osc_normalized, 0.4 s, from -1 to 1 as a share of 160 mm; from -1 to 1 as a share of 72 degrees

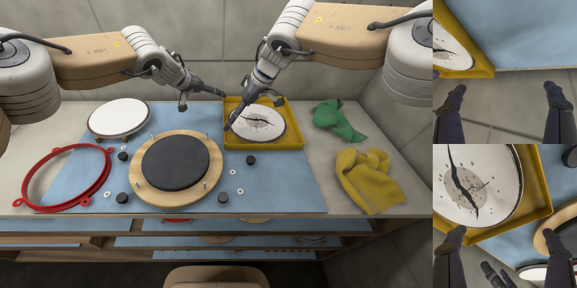R 577 -73 93, 19 29 -94, -84 55 0, 126, tips 0 -74 146, 0 73 147. L 671 45 104, 59 -34 -73, 31 93 -19, 126, tips 0 75 146, 0 -74 146. Base. Head 0 49. Camera 110 -1 484, 66 0 -75, 0 -100 0

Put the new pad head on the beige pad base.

[0.000, 0.001, 0.000, 0.000, 0.000, 0.000, -1.00, 0.000, 0.000, 0.000, 0.000, 0.000, 0.000, 0.000, 0.001, 0.000, 0.000, 0.000, 0.000, -1.00, 0.000, 0.000, 0.000, 0.000, 0.000, 0.000, -0.011, 0.762, 0.001, 0.000, 0.000]
